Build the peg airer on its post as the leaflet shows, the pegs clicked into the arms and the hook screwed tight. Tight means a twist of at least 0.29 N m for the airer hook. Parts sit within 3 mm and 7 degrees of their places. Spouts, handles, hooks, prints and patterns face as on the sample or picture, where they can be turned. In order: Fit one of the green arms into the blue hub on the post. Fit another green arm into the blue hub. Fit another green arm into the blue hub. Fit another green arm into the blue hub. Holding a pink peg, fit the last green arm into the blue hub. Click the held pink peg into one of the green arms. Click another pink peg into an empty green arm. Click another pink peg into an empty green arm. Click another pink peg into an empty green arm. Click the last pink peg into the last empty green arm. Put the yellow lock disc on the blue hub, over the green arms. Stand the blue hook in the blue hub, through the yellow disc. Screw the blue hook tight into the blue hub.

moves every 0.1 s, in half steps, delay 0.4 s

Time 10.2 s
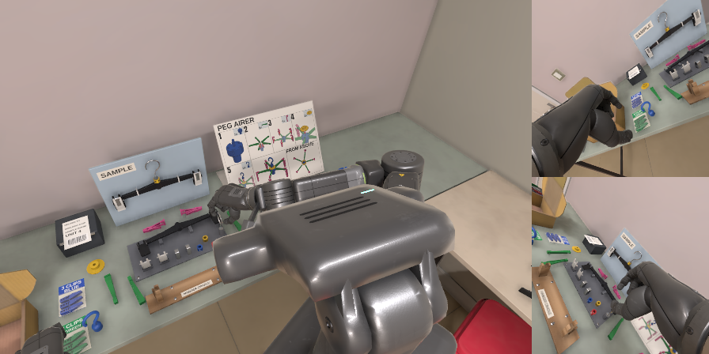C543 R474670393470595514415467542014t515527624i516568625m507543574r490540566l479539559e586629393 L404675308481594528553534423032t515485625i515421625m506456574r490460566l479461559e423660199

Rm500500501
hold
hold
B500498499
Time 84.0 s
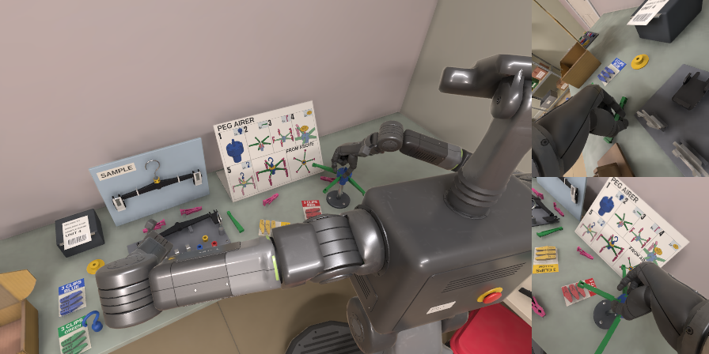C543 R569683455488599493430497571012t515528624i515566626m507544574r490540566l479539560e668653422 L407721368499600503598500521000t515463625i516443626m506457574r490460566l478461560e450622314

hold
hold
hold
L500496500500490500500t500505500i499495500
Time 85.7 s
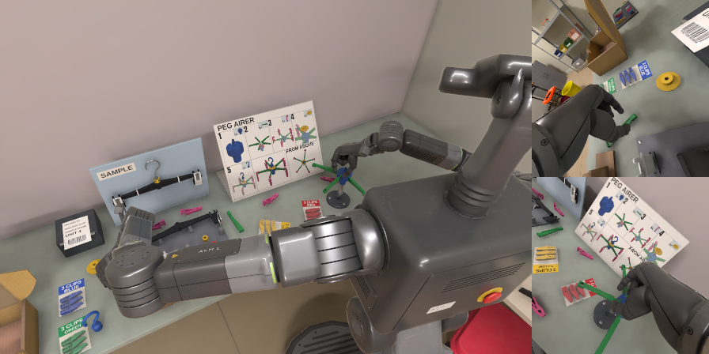C543 R569683455488599493430497571012t515528624i515566626m507544574r490540566l479539560e667653422 L398713369500600501577500564012t515473625i515435626m506457574r490460566l478461560e450629322

L501496498
hold
hold
hold
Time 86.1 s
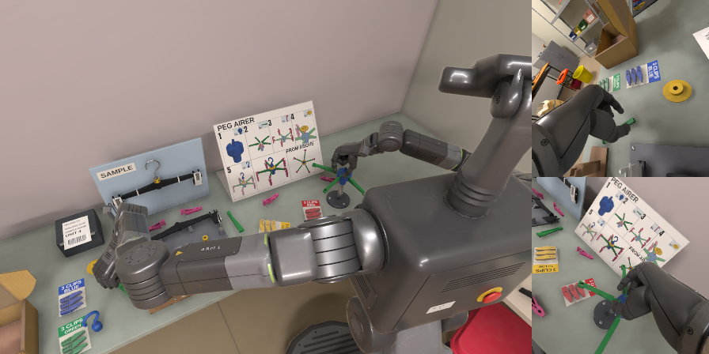C543 R569683455488599493430497571012t515528624i515566626m507544574r490540566l479539560e668653422 L396714369500600500561500579012t515473625i515435626m506457574r490460566l478461560e451634328

L503506499
L503514499
L503522499
L503520499500502500500
L503522499
L504520498
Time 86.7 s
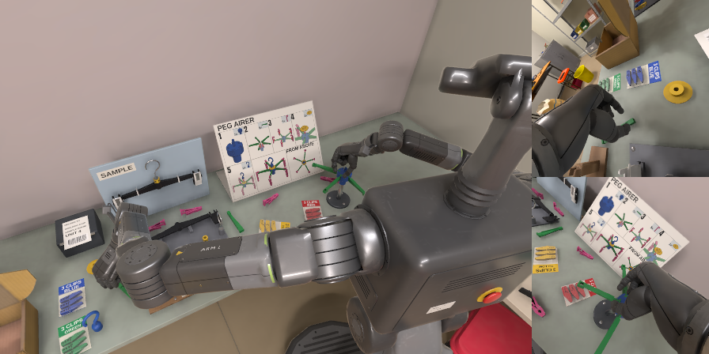C543 R569683455488599493430497571012t515528624i515566626m507544574r490540566l479539560e668653422 L396714369500600500561500579012t515473625i515435626m506457574r490460566l478461560e451634328

L503520499
L503516499
L503512499
hold
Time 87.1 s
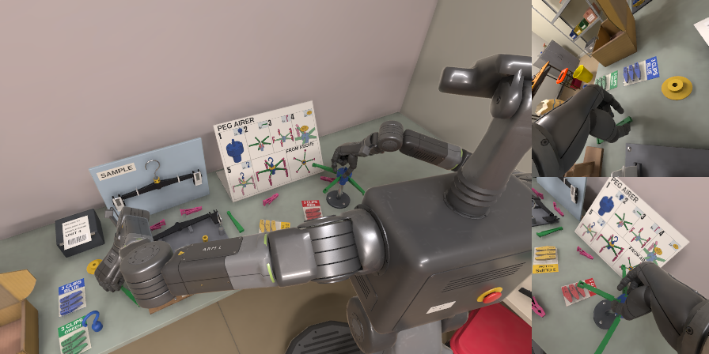C543 R569683455488599493430497571012t515528624i515566626m507544574r490540566l479539560e668653422 L396719369500600500561500579012t515473625i515435626m506457574r490460566l478461560e451637329

L503502499i500499500
Lt500499500
Lt500495500i500504500
Lt500494500i500505500
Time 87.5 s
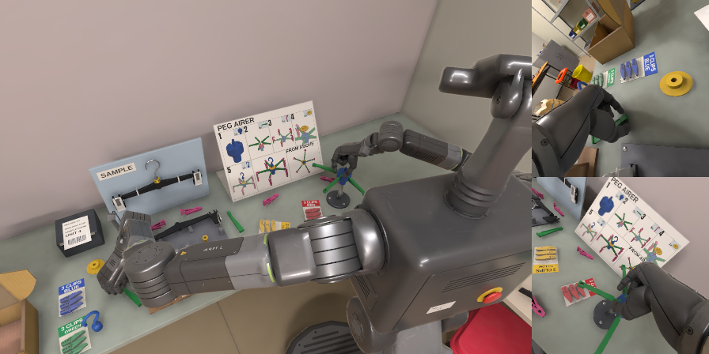C543 R569683455488599493430497571012t515528624i515566626m507544574r490540566l479539560e668653422 L396722369500600500561500579012t515473625i515435626m506457574r490460566l478461560e452639331

Lt500493500i501506500
Lt500494499i501507499
Lt500494499i501508499
Lt500495500
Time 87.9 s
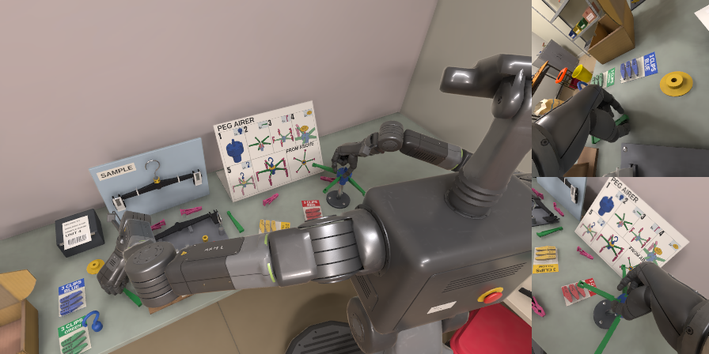C543 R569683455488599493430497571012t515528624i515566626m507544574r490540566l479539560e667653422 L396722369500600500561500579012t515473625i515435626m506457574r490460566l478461560e452639331

Li501506500
Lt500498499i501505498
Lt501493497i502511496m500500498r500500498l501500498
Lt501486494i502516493m500500497r500500497
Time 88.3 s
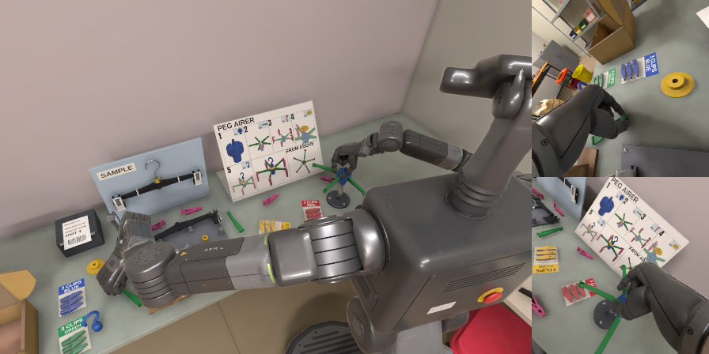C543 R569683454488599493430497571012t515528624i515566626m507544574r490540566l479539560e667653422 L396722368499600499561501579001t515464624i516441626m506457574r490460566l478461560e452639331

Lt501485494i502515494m500500497l501500497
Lt502485495m500500497r500500497
Lm500500497r500500497l501500498
Lm500500497r500500497l501500498
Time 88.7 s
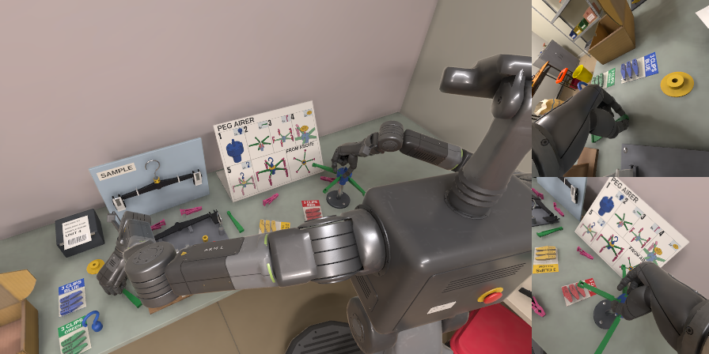C543 R569683454488599493430497571012t515528624i515566626m507544574r490540566l479539560e667653422 L396722369499600499561501579000t515464624i516443625m506457573r490459565l479461559e452639331

L503498502
L503492502m500500497r500500497l500500498
L502484501
L501476498m500500497r500499497l500500498
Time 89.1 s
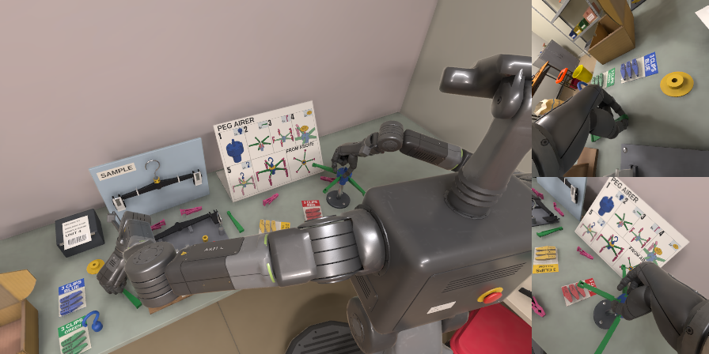C543 R569683454488599493430497571012t515528624i515566626m507544574r490540566l479539560e667653422 L396723369499600500561501579000t515463624i516444625m507456569r490460562l479461556e452639331

L503470499
L503470499m500500497l500499498
L503472499
L501480498m500499498r499499499
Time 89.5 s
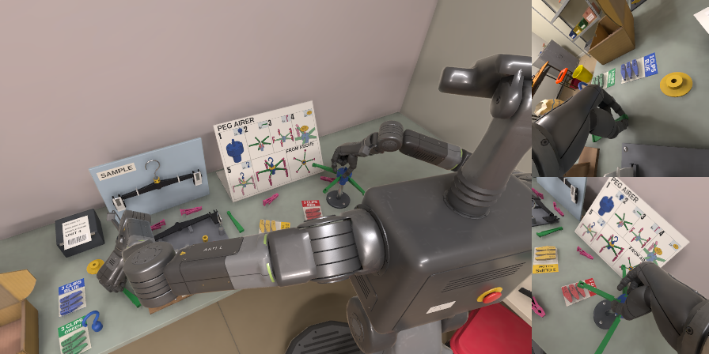C543 R569683455488599493430497571012t515528624i515566626m507544574r490540566l479539560e667653422 L396721369500600500561500579000t515463624i516444625m507456566r490460559l479460554e452639330

L503488499
Ll500499499
Lr500499499
hold
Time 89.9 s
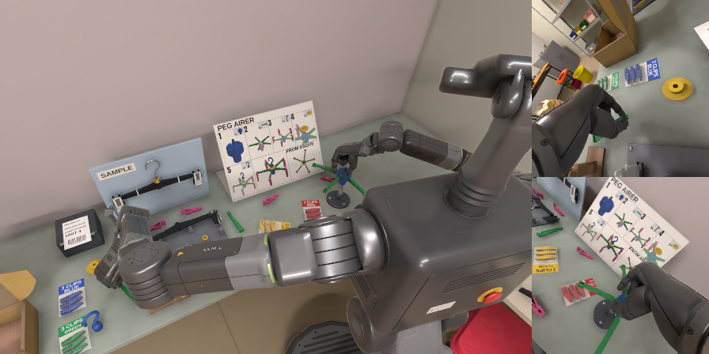C543 R569683455488599493430497571012t515528624i515566626m507544574r490540566l479539560e668653422 L396716369500600500561500579000t515463624i516444625m507456564r490459557l479460552e451636328

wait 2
R500488500495500509500t500502500i500498500 L503490499500508504500
R496476502488502516500t500505499i500494499m500500499l500500499 L504482500497516510500
R483454506481502524500t500501500i500498500m499500500 L508474502494524518500
R467438509478502526500 L511468504494528522500
R449426512476502530500e466486522 L516466505493532524500
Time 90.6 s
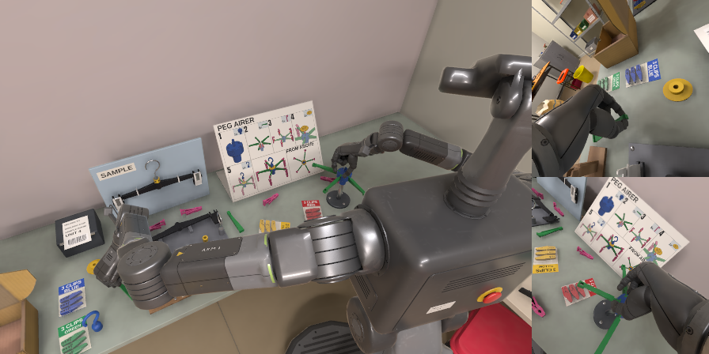C543 R569683455488599493430497571012t515528624i515566626m507544574r490540566l479539560e668653422 L396716369500600500561500579000t515463624i516444625m507455563r490458556l478459551e451635328

R439422513476502530500l500500501 L518466506492532526500
R432420514477502528500 L521466508492534526500
R427420513478502526500 L524464510492534526500
R424424511478502526500 L529464510493532524500
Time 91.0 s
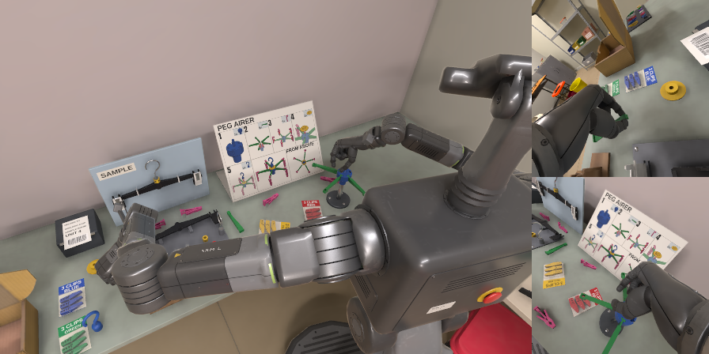C543 R566677455477596484431495572008t515530624i515563625m506544574r490540566l479539559e667652423 L396712369492600498570507571000t515463624i516444625m507455563r490458556l478459551e450631324

R422426510479502527500 L533466515493532524500
R422430508478502529500 L537466517492532526500
R423434506478502529500 L538466518492532526500
R429448503476502530500 L542464520492532526500
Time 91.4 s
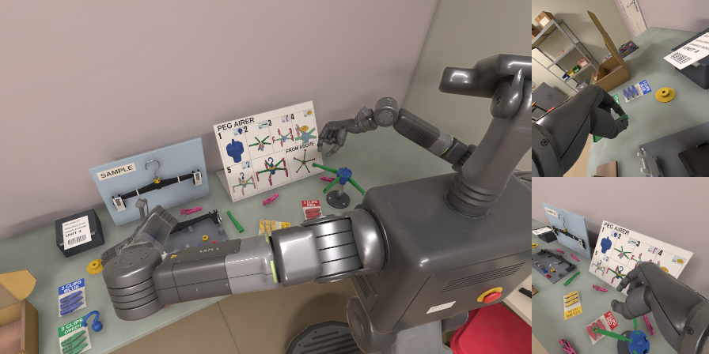C543 R551660457458585467433495574010t515529624i516563626m506544574r490540566l479539560e657649427 L400705371472596496582526550000t515463624i516444625m507455563r490458556l478459551e450626319

R436460500476502530500 L546466520490532524500
R454478496478502526500 L551466523490532524500
R472492493482502522500 L552466526490532524500
R490500494489502515500 L556466528492532526500
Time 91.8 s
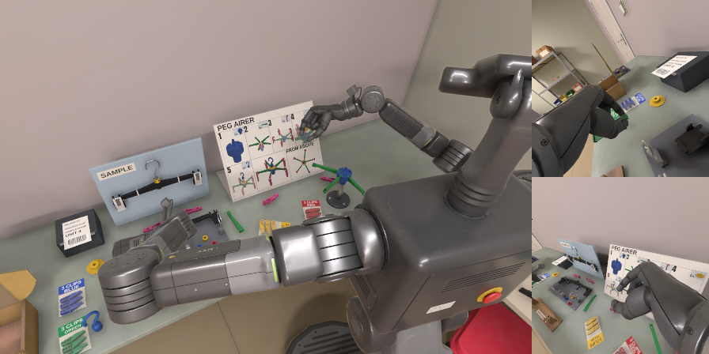C543 R534646458443569456435494576010t515529624i516563626m506544574r490540566l479539560e643648430 L405698374456590499585542530000t515463624i516444625m507455563r490458556l478459551e450623316

L561466531492532526500
L564468533492532526500
L567468536490530524500
L568468537489530526500t503485494r500499500
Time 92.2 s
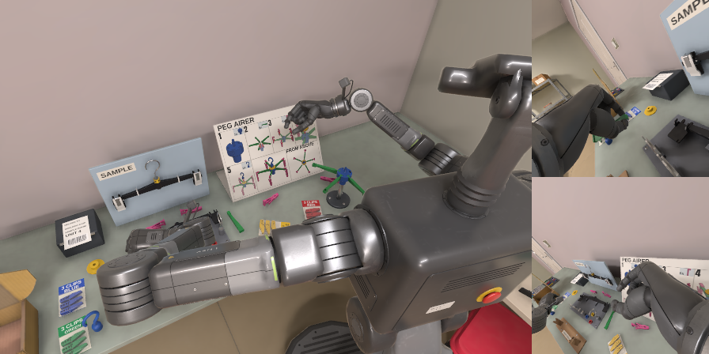C543 R523640457432551447436495577010t515529624i516563626m506544574r490540566l479539560e634652429 L414692379442581504581557508000t515463624i516444625m507455563r490458556l478459551e450623315

L572468539489530526500
L575470541492530526500
L578472545492530526500
L580472546490530524500e506530526
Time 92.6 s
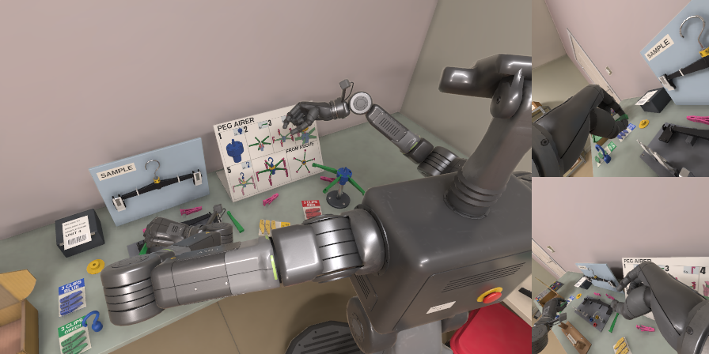C543 R523640457430548447437495577010t515529624i516563626m506544574r490540566l479539560e634653428 L425685386431571513570570488000t515463624i516444625m507455563r490458556l478459551e450626316

L582472550489530526500e505530531
L584472551489528526500
L585474552490528524500
L587476553490528524500
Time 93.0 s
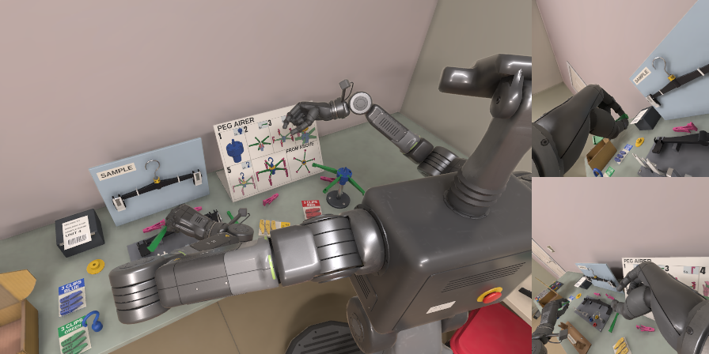C543 R523640457430548447437495577010t515529624i516563626m506544574r490540566l479539560e634653428 L439679395423560524553579470000t516463624i516443625m507455563r490457556l478459551e451632320

L589476554490528524500
L590478557490526524500
L591478558490524524500e518534552
L590480559492524526500e519530555
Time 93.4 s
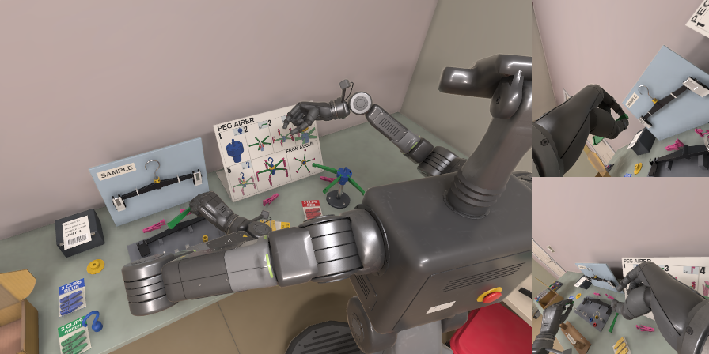C543 R523641457430548447437495577010t515529624i516563626m506544574r490540566l479539560e634653428 L455674406420549534532584456000t516463624i516443625m507455563r490457556l478459551e452639326

L589480558491524527500e521526556
L589482558489524526500
L591482558490524524500t501485495
L592484560490524524500
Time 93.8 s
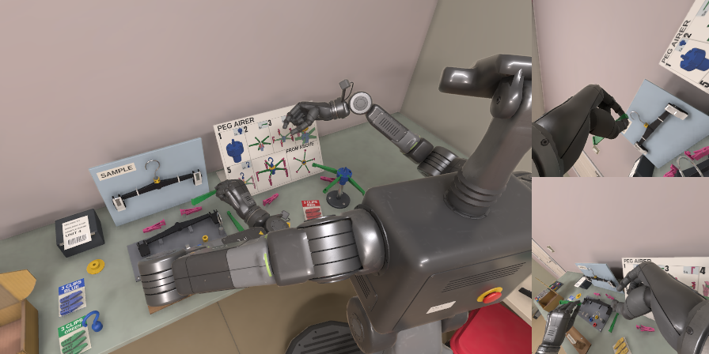C543 R523640457430548447437495577010t515529624i516563626m506544574r490540566l479539560e634653428 L472669418419538545510584446000t516463624i516443625m507455563r490457556l478459551e455647335

L592486560489522526500e529516561
L588488560490522529500e530510564
L588488560490522529500e529506561
L584490558489520531500e530504557
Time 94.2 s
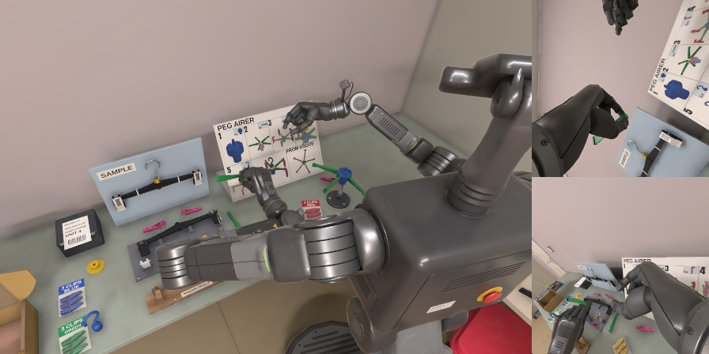C543 R523641457430548447437495577010t515529624i516563626m506544574r490540566l479539560e634653428 L489666430422528555486579441000t516463624i516443625m507455563r490457556l478459551e460652346

L580490553489520531500e529496554
L571494548488520532500
L559494541490518533500
L540496528492514530500
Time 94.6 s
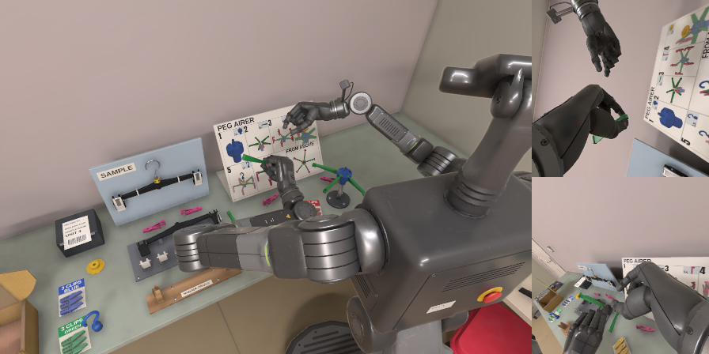C543 R523641457430548447437495577010t515529624i516563626m506544574r490540566l479539560e634653428 L506663443426518565463570439000t516463624i516443625m507455563r490457556l478459551e466655358

L522498513493512524500
hold
L503498499499504506500
hold
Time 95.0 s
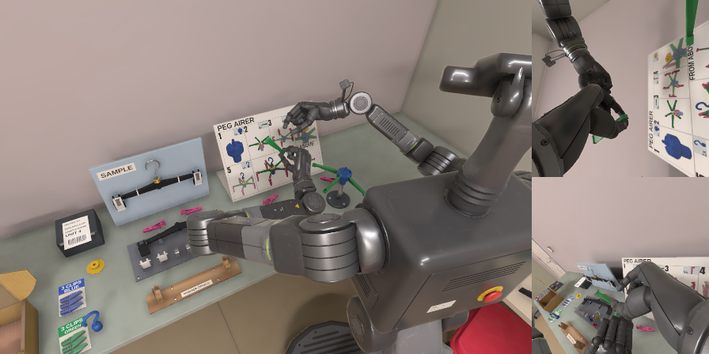C543 R523641457430548447437495577010t515529624i516563626m506544574r490540566l479539560e634653428 L520662454432507573442555440000t516463624i516443625m507455563r490457556l478459551e470654368

hold
hold
hold
hold
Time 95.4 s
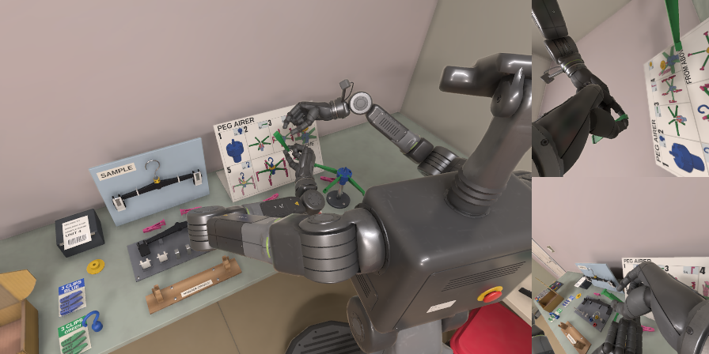C543 R523640457430548447437495577010t515529624i516563626m506544574r490540566l479539560e634653428 L523662456435503576433546441000t516463624i516443625m507455563r490457556l478459551e470653369

R500496496 L500498496
hold
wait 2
R496502495497504498500
R486506492493506496500
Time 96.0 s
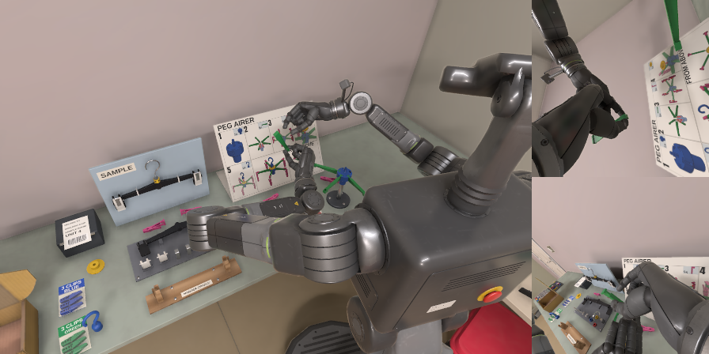C543 R523640457430548447437495577010t515529624i516563626m506544574r490540566l479539560e634653428 L523662456435502576433546442000t516463624i516443625m507455563r490457556l478459551e470652369

R481510489492508498500
R481510489494506499500
R482510487497504498500
R482508487497502498500
R484508488
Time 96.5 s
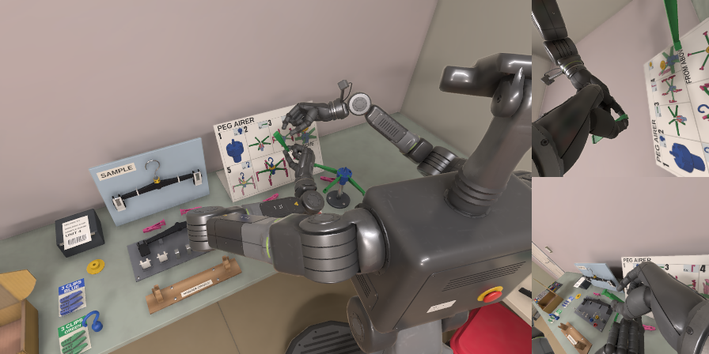C543 R522641456430548447438497579010t515529624i516563626m506544574r490540566l479539560e633653428 L523662456435502576433546442000t516463624i516443625m507455563r490457556l478459551e470652368

R486508488
R492504491
R497502494
hold
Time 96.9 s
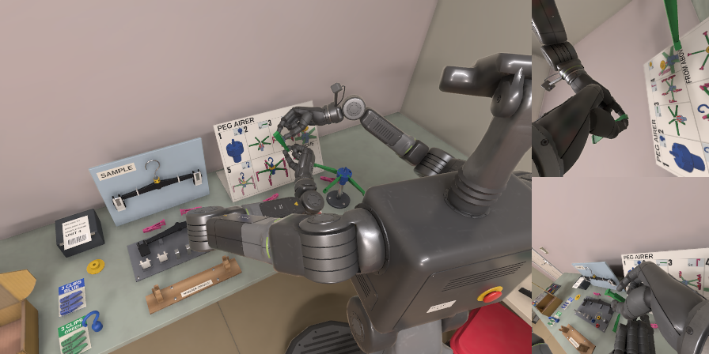C543 R517643454429547448441501581010t515529624i516563626m506544574r490540566l479539560e630654427 L523662456435502576433546442000t516463624i516443625m507455563r490457556l478459551e470652368

hold
Rt500502500i500497500
Rt500505500i500495500
Ri500495500
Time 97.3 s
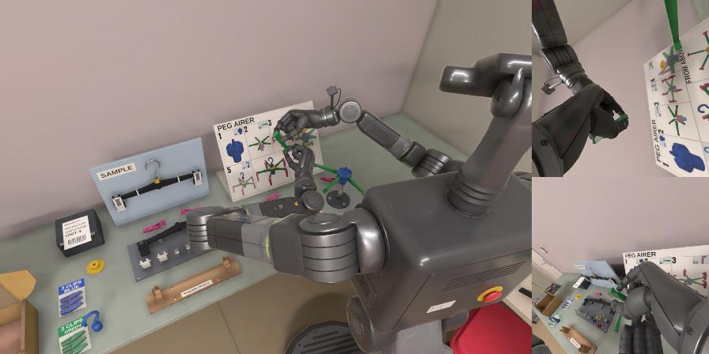C543 R515645453429547447441501581010t515529624i516563626m506544574r490540566l479539560e629654426 L523662456435502576433546442000t516463624i516443625m507455563r490457556l478459551e470652368

Rt500504500i500494500
Rt500504500i501494500
Rt500504500i501494500
Rt500504500i501494499
Rt501504499i501494498l500500499
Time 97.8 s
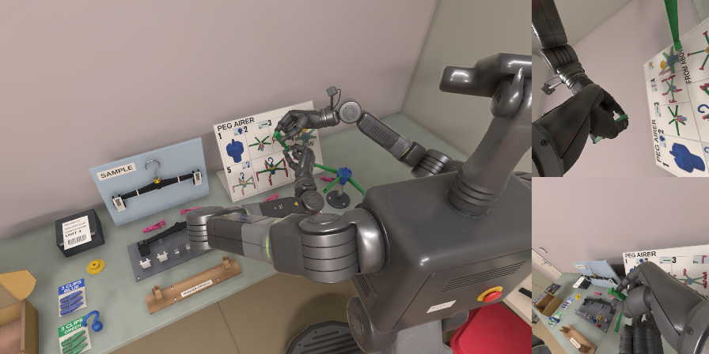C543 R515645453429547447441501581004t515533624i516559626m506544574r490540566l479539560e629655426 L523662456435502576433546442000t516463624i516443625m507455563r490457556l478459551e470652368

Rt502516494i503483493m501500497r500500498l500500498
Rt503527487i505474486r500500497l501500497
Rt503529486i505472485m501500497r500500497
Ri505472484m500500497r500500497l501500497
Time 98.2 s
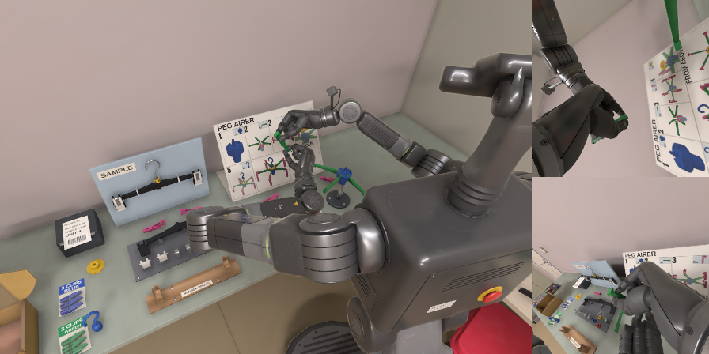C543 R515645453429547447441501581000t515536625i516554626m506544574r490540566l479539560e629655426 L523662456435502576433546442000t516463624i516443625m507455563r490457556l478459551e470652368

Rm500500497r500500497
Rt504528487m500500497r500500497l500500498
Rm500500497r500500497l500500498
hold
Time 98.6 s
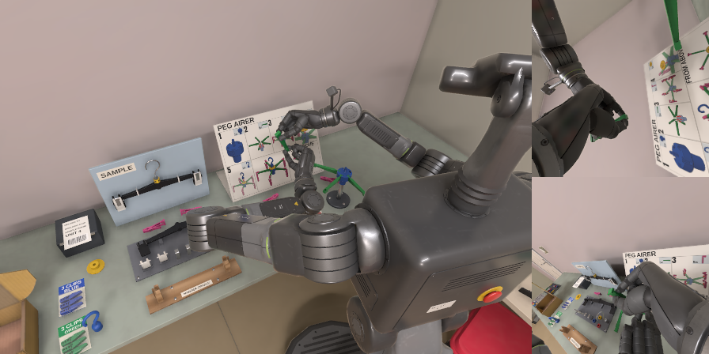C543 R515645453429547447441501581000t515538623i517551625m506544572r490540564l479539558e629655426 L523662456435502576433546442000t515463624i516443625m507455563r490457556l478459551e470652368

Ri506473485m500500497r500501497l500501498
hold
Rm500500497l500501498
hold
Rm500501498r499501499l500501499 Lt500492498i501507498
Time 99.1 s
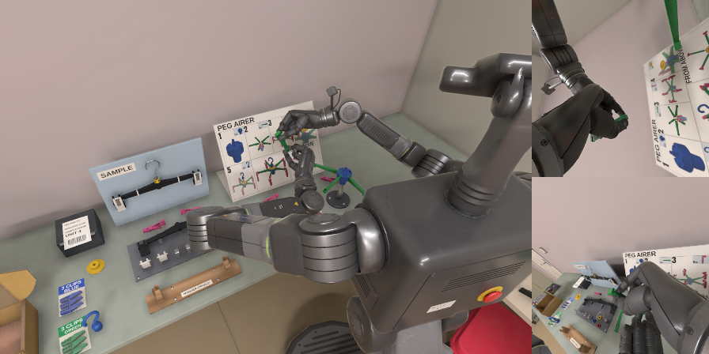C543 R515645453429547448441501581000t515538623i517551625m507544566r491540559l479540553e629655426 L523662456435502576433546442000t515463624i516443625m507455563r490457556l478459551e470652368

Lt499500500i500501500
Lt500501500i500499500
Rr500502499 Lt501502500i500499500
Li500498499
Lt500502500i499498500
Lt500505500i499494500m500501504r500502503l500501503
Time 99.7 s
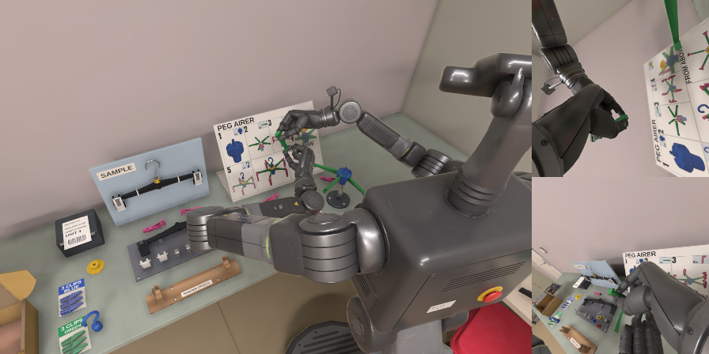C543 R515645453429547447441501581000t515538623i517551625m507544563r490541557l478541551e629655426 L523662456435502576433546442000t515463624i516443625m507455563r490457556l478459551e470652368

Lt500505500r500501503
Lt500504500m500501508r500502506l501502506
Lr500500504l500501504
Lt500501500m499499504r500501503l500500502
